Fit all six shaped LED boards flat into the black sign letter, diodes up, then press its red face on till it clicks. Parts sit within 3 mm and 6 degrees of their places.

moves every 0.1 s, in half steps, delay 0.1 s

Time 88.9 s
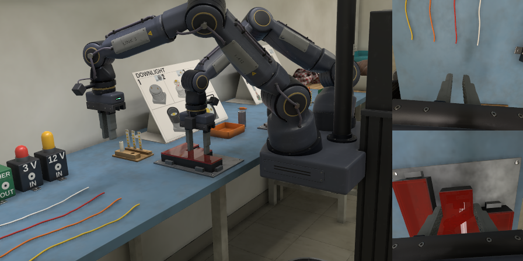C516 R495613585499600499578500437057e551516626 L434584540500600500422500563018e505503517

hold
hold
R504508501
R504500501
R504496501
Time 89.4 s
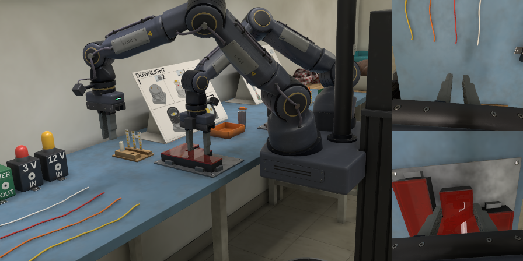C516 R495613585500600499578500437057e551516625 L434584540500600500422500563018e505503517

R504494501
R502492501
hold
hold
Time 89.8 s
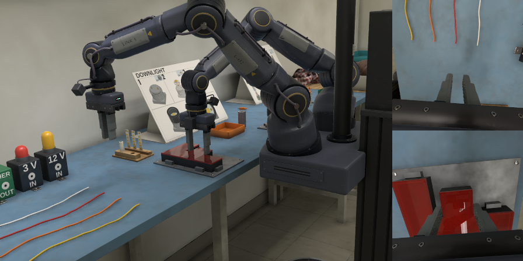C516 R495613585500600499578499437057e551515625 L434584540500600500422500563018e505503517

hold
R502500501
R502502501502500501510
R502500501502500501507
R502494501
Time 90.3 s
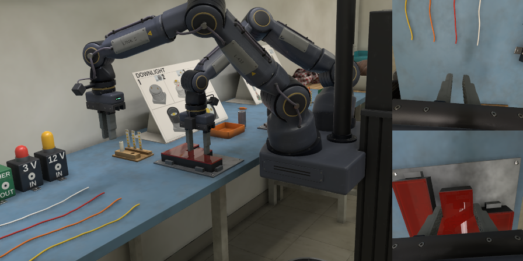C516 R495613585500600500578500437057e551516625 L434584540500600500422500563018e505503517

R504472501
R506444502
R512418510
R519406522
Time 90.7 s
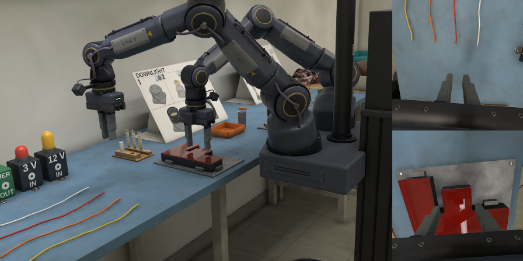C516 R496605585500600500578500437064e554510627 L434584540500600500422500563018e505503517

R530410533
R535422539
R530444533
R522462525
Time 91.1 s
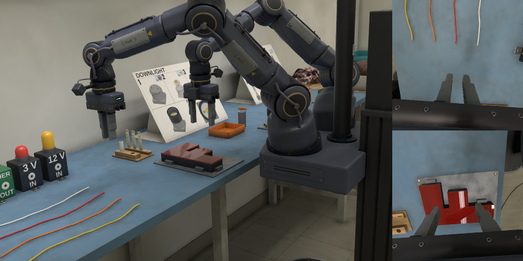C516 R501587592500600500578500437064e564501633 L434584540500600500422500563018e505503517

R513480514
hold
hold
hold
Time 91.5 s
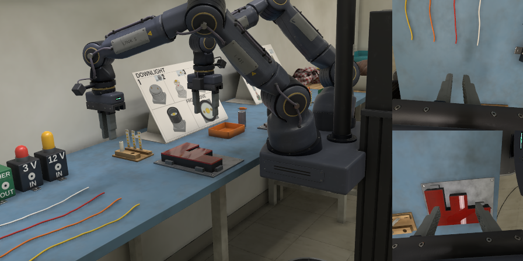C516 R503584595500600500578500437064e566499634 L434584540500600500422500563018e505503517

hold
hold
hold
hold
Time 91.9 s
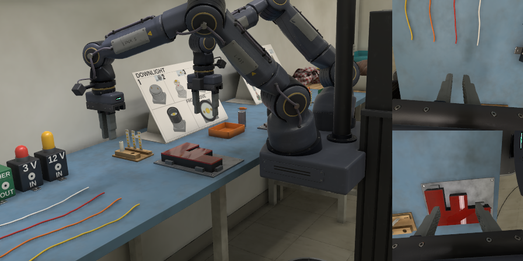C516 R503584595500600500578500437064e566499634 L434584540500600500422500563018e505503517

hold
hold
hold
hold
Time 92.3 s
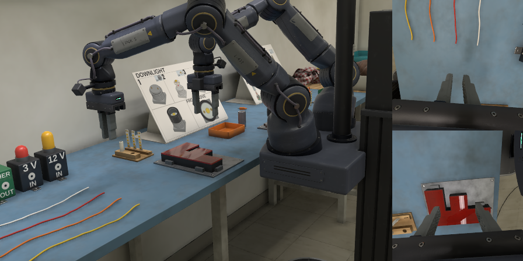C516 R503584595500600500578500437064e566499634 L434584540500600500422500563018e505503517

done
